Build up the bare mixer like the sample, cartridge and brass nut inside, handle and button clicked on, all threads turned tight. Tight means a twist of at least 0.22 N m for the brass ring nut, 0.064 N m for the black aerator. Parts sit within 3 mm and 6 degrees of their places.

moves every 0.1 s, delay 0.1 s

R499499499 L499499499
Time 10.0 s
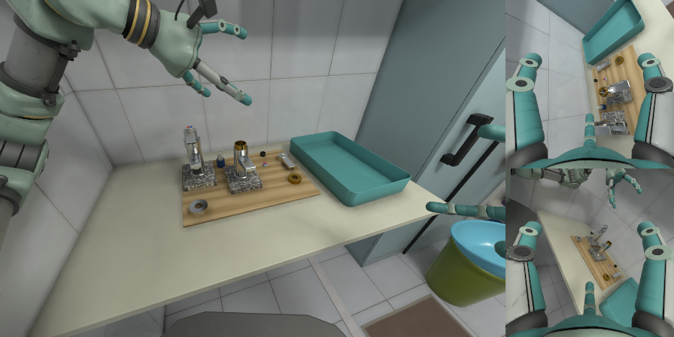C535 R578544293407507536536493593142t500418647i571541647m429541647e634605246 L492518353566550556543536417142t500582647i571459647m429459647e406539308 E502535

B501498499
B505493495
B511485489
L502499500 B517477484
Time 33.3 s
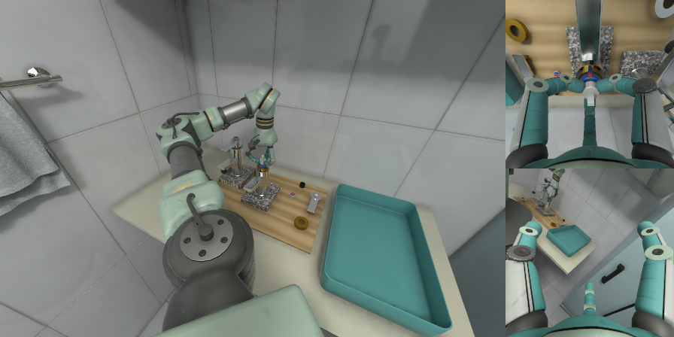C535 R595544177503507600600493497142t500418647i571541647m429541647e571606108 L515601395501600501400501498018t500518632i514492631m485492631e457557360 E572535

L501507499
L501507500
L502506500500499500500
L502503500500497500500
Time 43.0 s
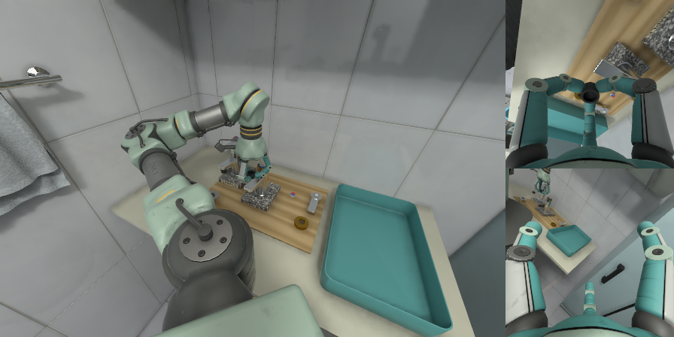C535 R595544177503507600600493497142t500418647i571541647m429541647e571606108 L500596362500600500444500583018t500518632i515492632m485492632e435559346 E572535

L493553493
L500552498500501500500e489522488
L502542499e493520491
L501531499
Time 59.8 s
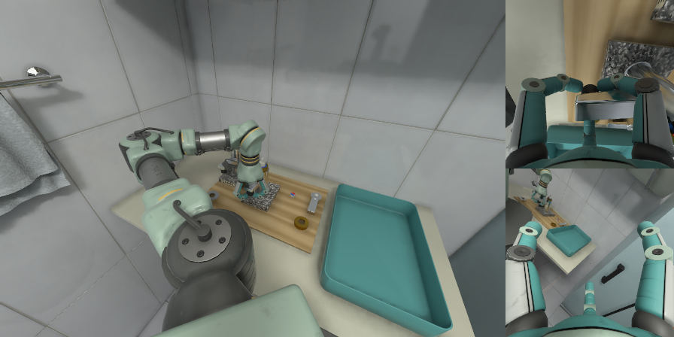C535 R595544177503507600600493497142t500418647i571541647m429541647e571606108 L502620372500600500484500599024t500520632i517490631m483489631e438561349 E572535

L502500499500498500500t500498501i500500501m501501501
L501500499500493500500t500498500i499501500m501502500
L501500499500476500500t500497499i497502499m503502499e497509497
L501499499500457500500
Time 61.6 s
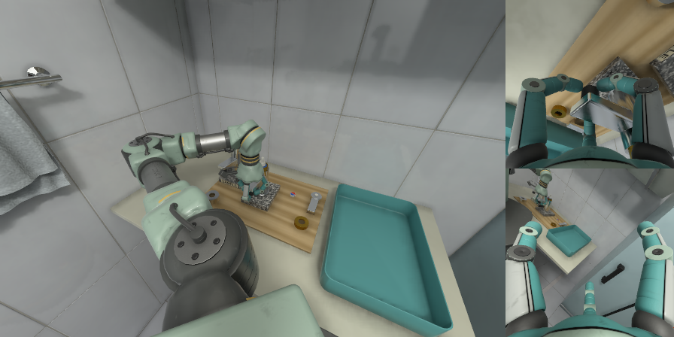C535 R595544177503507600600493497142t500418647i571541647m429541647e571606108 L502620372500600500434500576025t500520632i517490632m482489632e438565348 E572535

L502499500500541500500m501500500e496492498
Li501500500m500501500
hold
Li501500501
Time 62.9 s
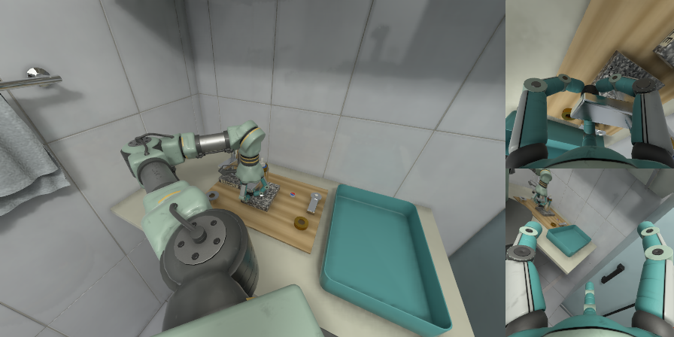C535 R595544177503507600600493497142t500418647i571541647m429541647e570606108 L502621372501600500435501576020t500518632i515491631m484490631e438565348 E572535

Li497501498
Li497501499
Lt500499499i498501499m502502499
L501499499500500500500i499500500m501501500
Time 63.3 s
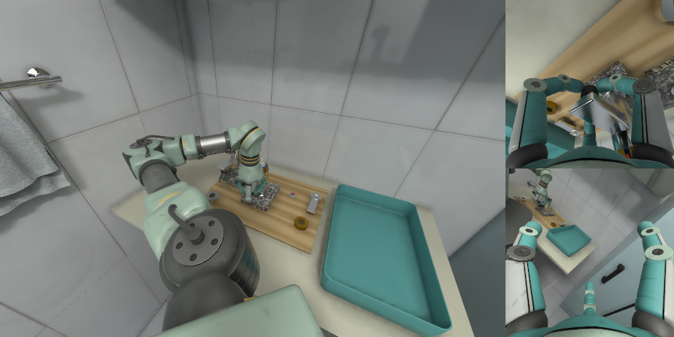C535 R595544177503507600600493497142t500418647i571541647m429541647e570606108 L502621372500600500418500557021t500519632i516491632m484490632e438567348 E572535

hold
Lt500499500
L502499499500502500500i500500499m500501500
L502499499500507500500t500501500i501500500m499500500
L502500499500524500500t500502500i502499500m498499500e496497498
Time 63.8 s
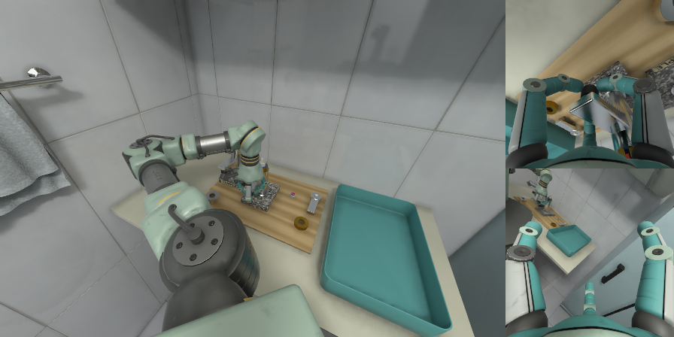C535 R595544177503507600600493497142t500418647i571541647m429541647e570606108 L502621372500600500419500559023t500519633i516490632m483490632e438566348 E572535

L501500499500543500500
L502500499500557500500e495490498
L502499499500558500500
L502499499500541500500
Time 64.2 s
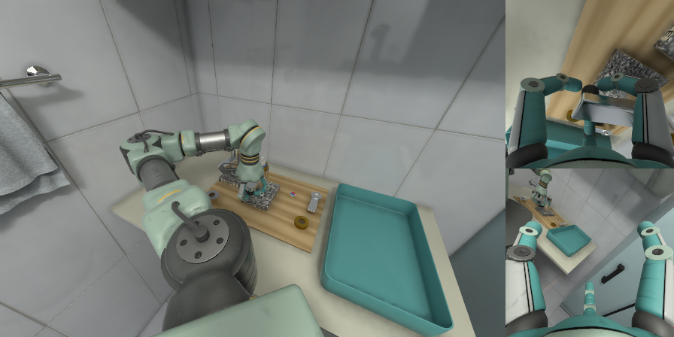C535 R595543177503507600600493497142t500418647i571541647m429541647e571605108 L502620372500600499458500591026t500521633i518490632m481489632e438563348 E572535

hold
Li501500500
hold
Lt500501500
Lt500498500i498501500m502501500
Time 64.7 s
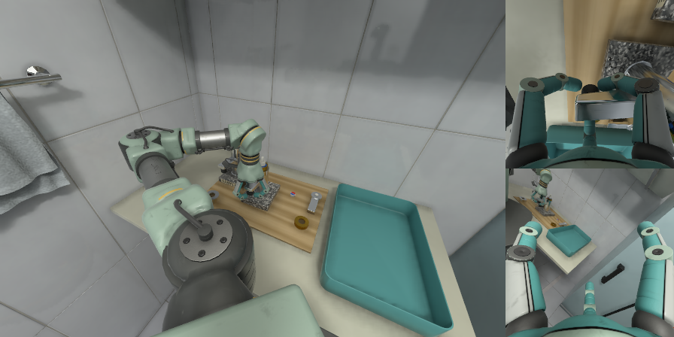C535 R595543177503507600600493497142t500418647i571541647m429541647e571605108 L503620372500600499483501599027t500521632i519490632m481489632e438560349 E572535

L501500499500498500500t500498499i497501499m503501499
L501500499500494500500t500495498i494503497m506503497
L501499499500476500500t500493496i492505495m508505495e497509497
L501499499500457500500t500496498i496503497m505503497
L501499499500443500500i496502498
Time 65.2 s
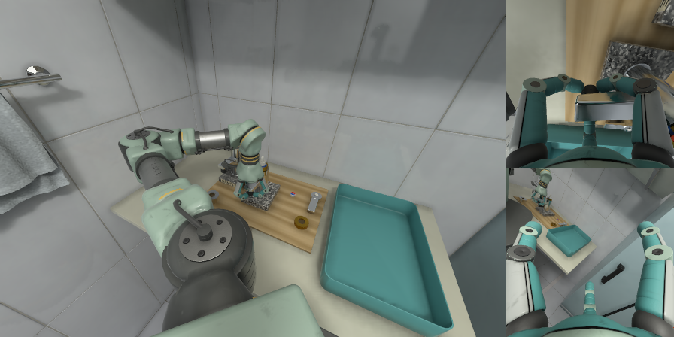C535 R595543177503507600600493497142t500418647i571541647m429541647e571605108 L502620372500600499474501597021t500519632i515491631m484490631e438561348 E572535

L501499499500442501500e499514498
L501499499500459501500m504504497
Lt500497498
hold
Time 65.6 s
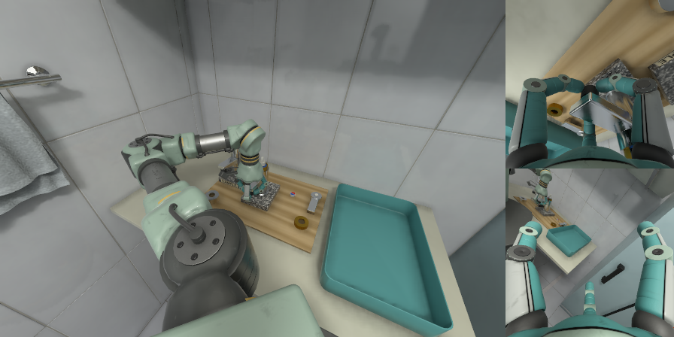C535 R595543177503507600600493497142t500418647i571541647m429541647e571605108 L502620372500600499420500560020t500518632i515491631m484490631e438566348 E572535

Lt500498499i497502498m504503498
Lm503503498
Li498501499m502502499
L501499499500501500500t500499500i499500500m501501500
L502499499500506500500t500501500i501500500m499500500
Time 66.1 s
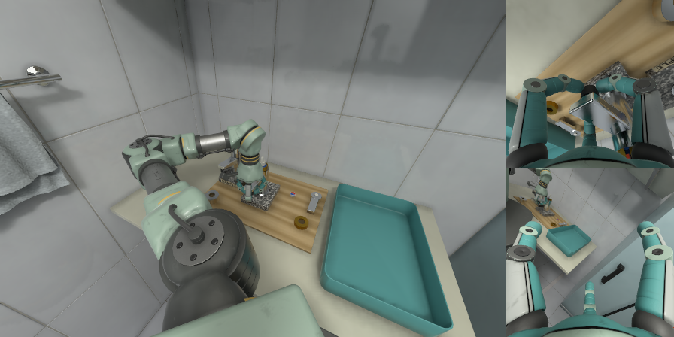C535 R595543177503507600600493497142t500418647i571541647m429541647e571605108 L502620372500600500418500557021t500518632i515491631m484490632e438566348 E572535

L502499499500524500500t500502500i502499500m499499500
L502500500500544500500e498491499
L501500500501557500500
L501499499500558500500
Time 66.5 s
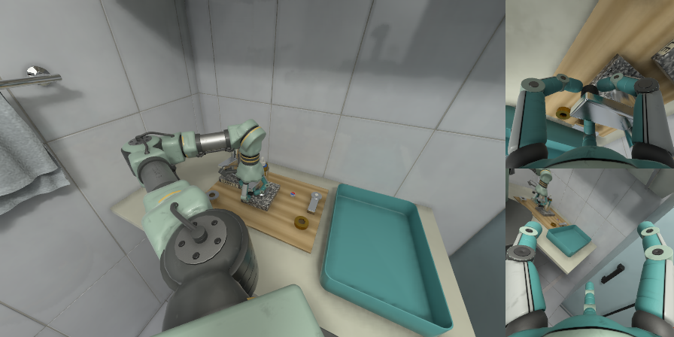C535 R595544177503507600600493497142t500418647i571541647m429541647e571606108 L503620372500600499442500581024t500520632i517490631m482489632e438565348 E572535

L501499499500540500500
L502499499500520500500
hold
hold
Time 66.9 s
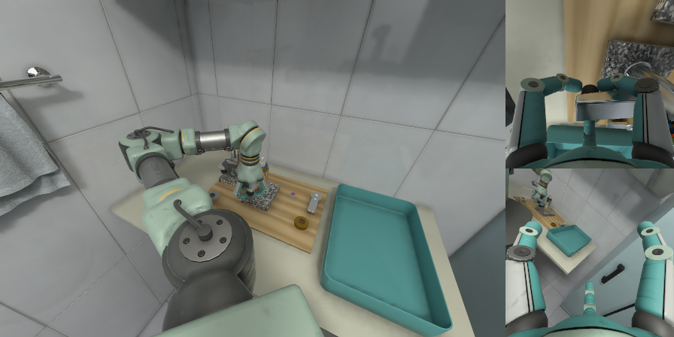C535 R595544177503507600600493497142t500418647i571541647m429541647e571606108 L502620372500600500483500599025t500521632i517489631m482489632e438561349 E572535

hold
L501500499500498500500t500499500m500501500e496504497
L501500499500493500500t500497499i497502499m503503498e496505497
L501500499500476500500t500494498i494504497m507505496
L502499499500457500500t500496498i495503497m506504497e499512498
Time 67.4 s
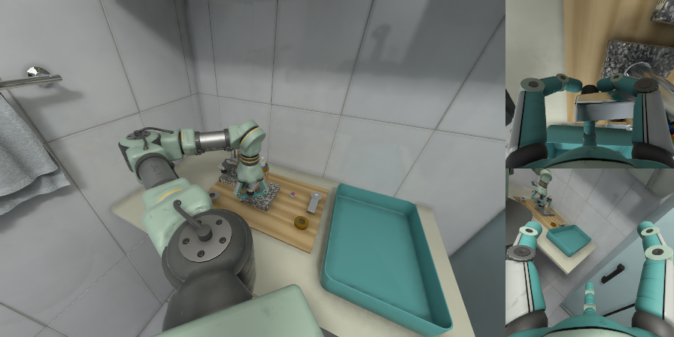C535 R595544177503507600600493497142t500418647i571541647m429541647e571606108 L502620372500600500481500598024t500520632i517490631m483490632e438561348 E572535

L502499499500443500500t500497499i498502499m503502498
L501499499500442500500i497502499m504503498
L501499499500460500500t500497498i496502498e500511498
L501499499500480501500t500496498m504504497
